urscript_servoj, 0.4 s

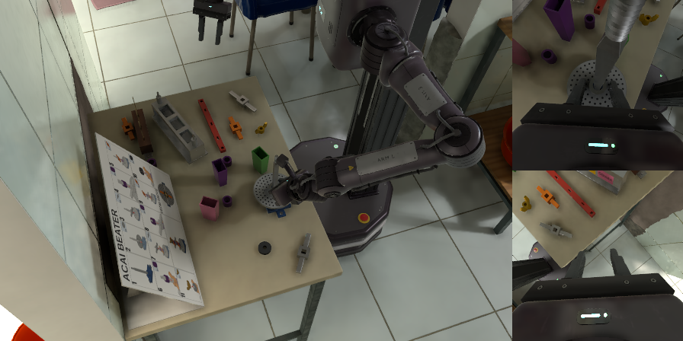R joints 116 73 -122 124 -54 6 -98, 440 -207 155, 22 38 -90, 86 -51 0, 46. L joints 88 105 -118 118 -38 19 -141, 349 327 55, 30 -57 -77, -89 -46 0, 44. Torso joints 723. Base. Camera 568 1048 1240, -12 -55 -83, -98 22 0
servoj([2.0225, 1.2752, -2.1285, 2.1676, -0.9476, 0.1087, -1.7098]) # right
rq_move(148) # right
servoj([1.5302, 1.8279, -2.0662, 2.0588, -0.6590, 0.3291, -2.4680]) # left
rq_move(153) # left
set_torso([0.723])
set_base([0.000, 0.000, 0.0000])

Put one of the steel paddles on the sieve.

servoj([1.9007, 1.1084, -2.1475, 2.1236, -0.8227, 0.1992, -2.0225]) # right
servoj([1.5930, 1.9150, -1.9742, 2.0550, -0.8317, 0.3992, -2.5032]) # left
set_torso([0.725])
